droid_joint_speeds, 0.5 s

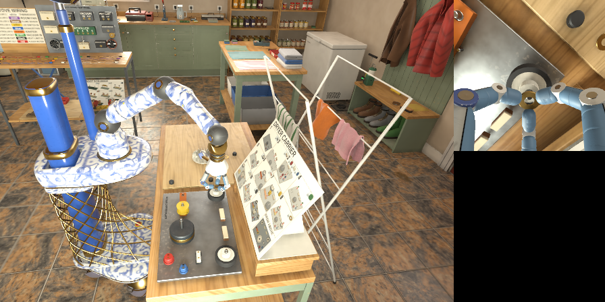R joints 12 53 -47 72 39 71 -68, 512 -337 74, 0 2 -100, 99 14 0, 21, tips 0 -19 133, 17 8 133, -16 9 132. Torso joints 526. Base. Camera 378 -1195 837, 16 81 -56, 98 -17 4

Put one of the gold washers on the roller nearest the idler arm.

[0.01, 0.03, 0.03, 0.03, 0.02, -0.06, -0.02, 0.96, 0.000, 0.000, 0.000, 0.000, 0.000, 0.000, 0.000, 0.000, 0.000, 0.000, 0.000, 0.000, 0.000]
